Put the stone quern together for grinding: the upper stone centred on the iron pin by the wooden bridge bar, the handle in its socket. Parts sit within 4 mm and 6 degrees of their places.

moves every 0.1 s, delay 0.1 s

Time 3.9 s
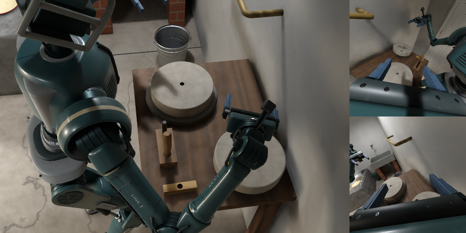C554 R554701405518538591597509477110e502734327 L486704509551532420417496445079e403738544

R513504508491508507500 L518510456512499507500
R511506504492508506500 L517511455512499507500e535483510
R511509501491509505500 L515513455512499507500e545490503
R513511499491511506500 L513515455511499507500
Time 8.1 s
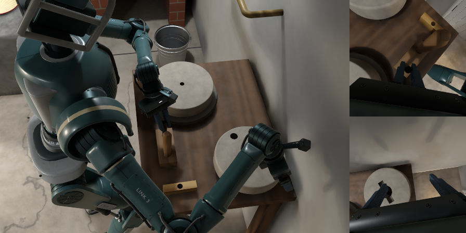C554 R578741373541591508520500402110e505719321 L496766428525591468421500439016e466737516

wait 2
L500497500
L500492500
L500483501
L500473502
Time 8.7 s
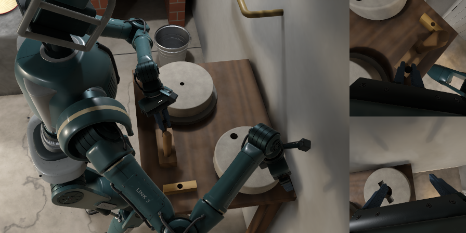C554 R578741373541591508520500402110e505719321 L496764428525591468421500439015e467737516

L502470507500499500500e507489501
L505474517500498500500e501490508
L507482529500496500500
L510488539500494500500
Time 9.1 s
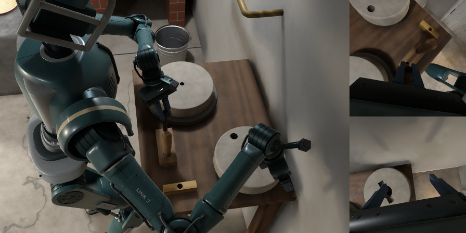C554 R578741373541591508520500402110e505719321 L496754430525591468421500438015e469732517

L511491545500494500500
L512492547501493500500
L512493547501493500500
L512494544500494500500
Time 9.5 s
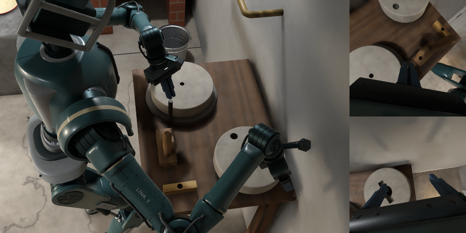C554 R578740373541591508520500402110e505719321 L501748451528591470428500431001e460728531

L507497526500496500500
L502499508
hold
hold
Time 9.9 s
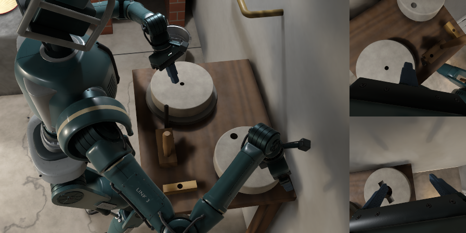C554 R578741373541591508520500402110e505719321 L504746463530591472432500426000e453726538

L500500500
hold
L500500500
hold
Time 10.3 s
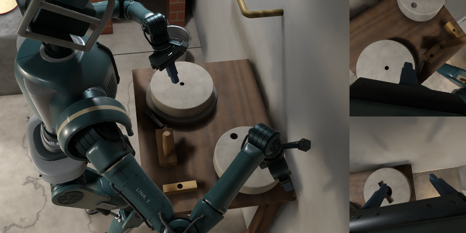C554 R578741373541591508520500402110e505719321 L504746463530591472432500426000e454726538

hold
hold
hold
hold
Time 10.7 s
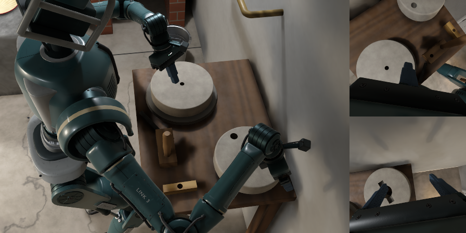C554 R578741373541591508520500402110e505719321 L504746463530591472432500426000e454726538

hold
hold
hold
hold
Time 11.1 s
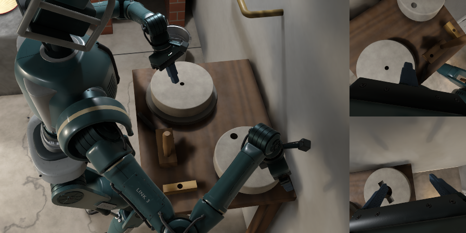C554 R578741373541591508520500402110e505719321 L504746463530591472432500426000e453726538

hold
L500500500500502500530
L500500500503510497500
L500500500507520494500
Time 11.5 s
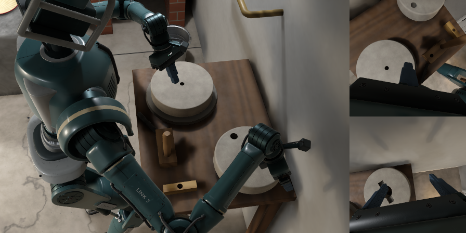C554 R578741373541591508520500402110e505719321 L504746463530591472432500427003e453726538

L500500500510527493500
L500500500511530493500
L500500500511532492500
L499501500511535491500
